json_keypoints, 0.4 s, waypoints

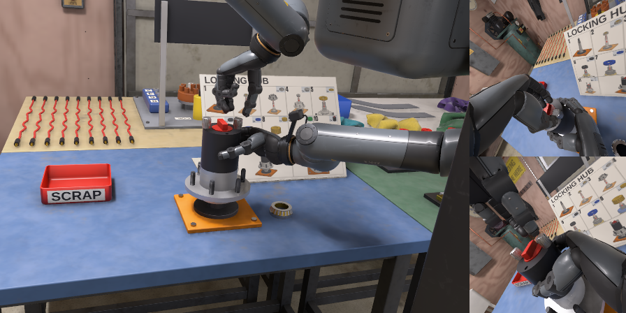R 478 18 164, 41 87 -26, 90 -43 0, 77, tips 17 1 124, 28 94 125, 6 95 125, -17 94 121. L 471 -10 255, 0 0 -100, -91 -41 0, 27, tips 17 -25 124, 25 -68 125, 6 -69 125, -13 -40 66. Base. Camera -294 539 505, 76 -55 -36, -56 -83 8
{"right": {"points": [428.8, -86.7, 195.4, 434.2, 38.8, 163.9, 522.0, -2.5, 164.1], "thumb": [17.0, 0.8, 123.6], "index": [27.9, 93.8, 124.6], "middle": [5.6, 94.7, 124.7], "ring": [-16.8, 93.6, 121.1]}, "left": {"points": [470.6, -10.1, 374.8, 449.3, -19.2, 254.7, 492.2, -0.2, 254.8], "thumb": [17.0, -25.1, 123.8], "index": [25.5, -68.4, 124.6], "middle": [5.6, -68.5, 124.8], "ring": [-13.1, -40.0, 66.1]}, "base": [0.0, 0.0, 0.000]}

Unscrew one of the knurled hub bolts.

{"right": {"points": [429.2, -87.5, 195.2, 441.2, 34.9, 164.1, 515.5, 0.0, 164.0], "thumb": [20.2, 42.6, 118.9], "index": [27.9, 69.7, 124.6], "middle": [4.6, 80.8, 124.4], "ring": [-19.8, 87.6, 121.2]}, "left": {"points": [469.5, -15.3, 373.2, 446.5, -17.7, 253.1, 493.1, -14.1, 253.2], "thumb": [17.1, -25.2, 123.8], "index": [25.3, -68.8, 124.6], "middle": [5.6, -68.5, 124.9], "ring": [-13.2, -40.1, 66.0]}}
